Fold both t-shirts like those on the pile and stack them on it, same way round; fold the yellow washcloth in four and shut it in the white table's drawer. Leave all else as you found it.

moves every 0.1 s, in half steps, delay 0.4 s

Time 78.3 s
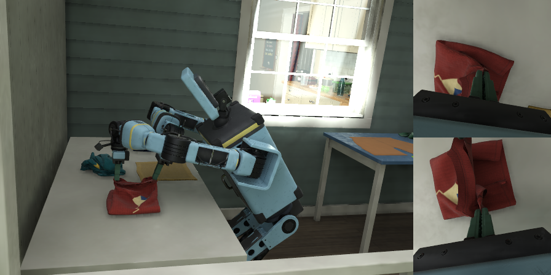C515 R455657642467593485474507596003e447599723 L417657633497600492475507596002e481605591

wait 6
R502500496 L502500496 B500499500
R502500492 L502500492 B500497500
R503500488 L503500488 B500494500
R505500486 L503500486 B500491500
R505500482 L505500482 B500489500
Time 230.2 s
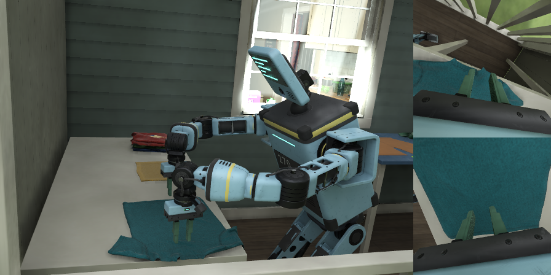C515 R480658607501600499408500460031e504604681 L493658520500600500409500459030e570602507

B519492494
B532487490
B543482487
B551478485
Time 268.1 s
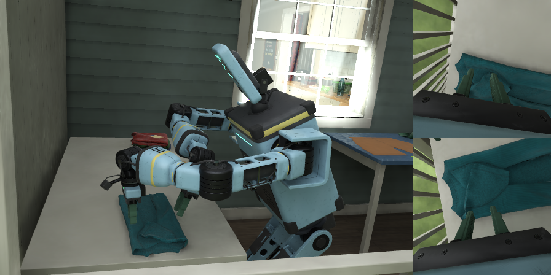C515 R488657563467594491468498595034e478585639 L451657544505600501468500595034e515601508

B496507500
hold
hold
R498518498500500498503 L496518500 B500500500
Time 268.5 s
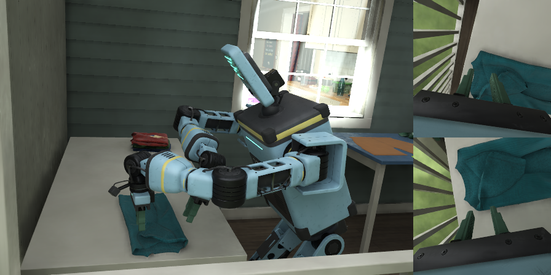C515 R496657553467594491468498595034e487585629 L460657535505600501468500595034e524601498

R502534494502500496506 L496534496
R502540492502500494500 L496542496
R500540492502500494500 L494542498500500500503
R498542494502500494500 L492542500
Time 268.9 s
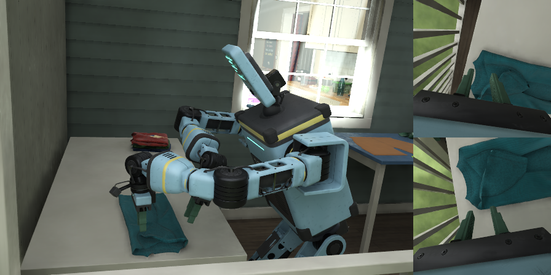C515 R496657553467594491468498595034e488585628 L460657534505600501468500595034e525601496

R500540494502500494505 L494542498
R500538494502500494500 L496538496
R500536494502500494500e505520490 L496538498
R500534496 L496534498
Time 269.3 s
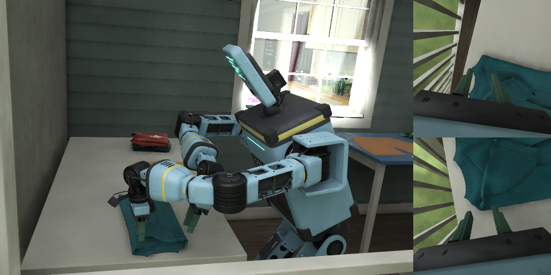C515 R497666551471595492468498595040e489591626 L459666534505600501468500595037e525605498

R500530498 L498530500
R500526500 L500528500
R500524500500500500493 L500524500500500500495
R498514502 L498514502
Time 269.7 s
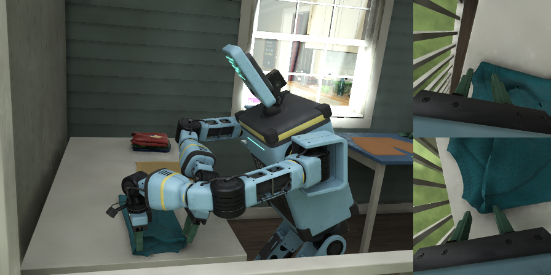C515 R496674550475597494468498595045e490597624 L458674533505600501468500595037e525610500

R498504506500500500488 L498506504500500500489
R496502508 L498508504
R496502508500500500492 L498506504498500500494
R496502508 L498506506
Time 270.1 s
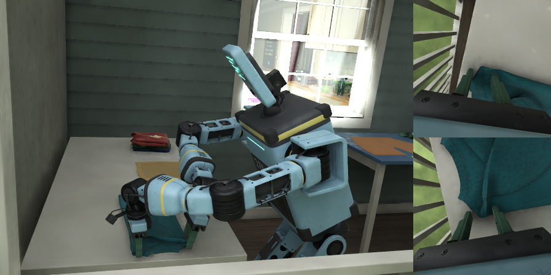C515 R497679550475597494468498595038e490600624 L457679533505600502468500595032e525613501

R496502506500500500493 L498506506500500498493
R496502506 L498506508
R496502508500500500493 L498506506500500498496
R494502508 L498506506
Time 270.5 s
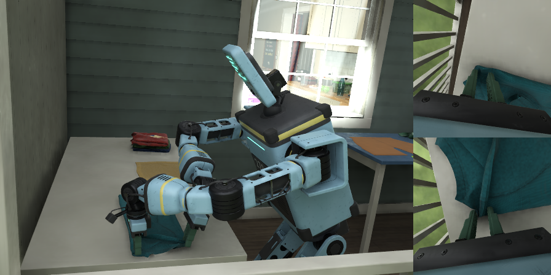C515 R496679551475597493468498595023e490601625 L457679535505600501468500595020e524613502

R494502508500500500497 L498506506500500500497
R496502508 L498508506
R496502508 L498508506
hold
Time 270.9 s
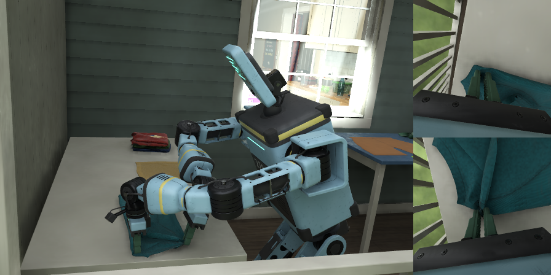C515 R496679553475597493468498595009e489600626 L456679536505600501468500595009e523613503

L500506504
hold
hold
hold
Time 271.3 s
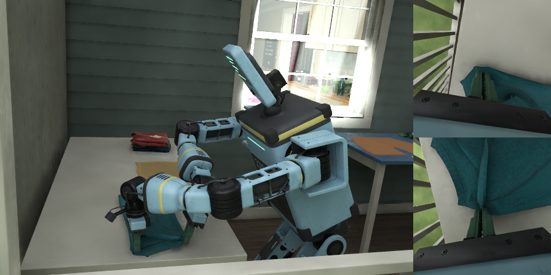C515 R495679554475597493468498595004e488600628 L456679537505600501468500595004e523613504

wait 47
R498500500
R498490500 L500496502
R498480500 L500486502e498486496
R500474500e498478502 L500478500500500500495
R500476500 L502474500
R500486500 L502484500
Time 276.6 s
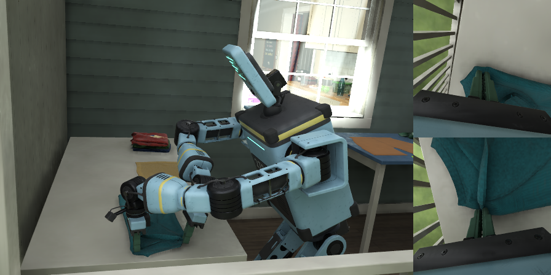C515 R495679555475597494468498595004e488600628 L456679537505600501468500595004e523613504

R500496500
hold
hold
hold
